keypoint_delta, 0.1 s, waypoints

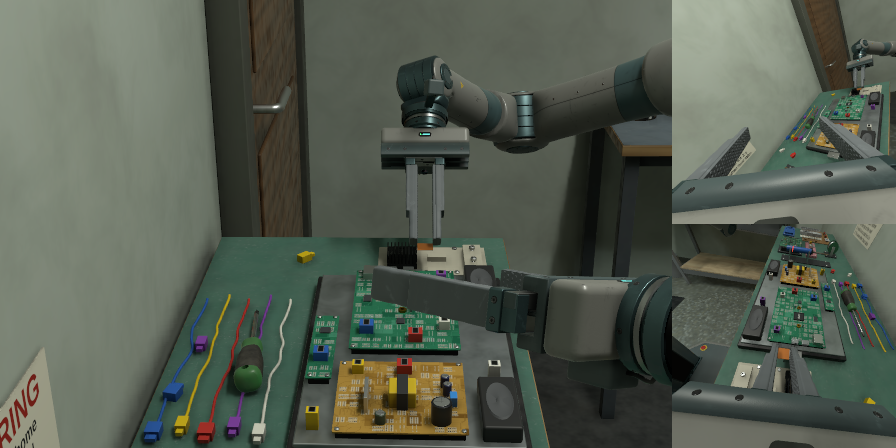R 114 562 1293, -5 66 -75, -100 0 7, 21. L 83 338 680, -63 20 75, 76 31 57, 128. Base. Camera 629, -1 39 92, 100 2 0

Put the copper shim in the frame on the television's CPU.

R477495432494500500503500500 L500500500499501500500500500 B500500500
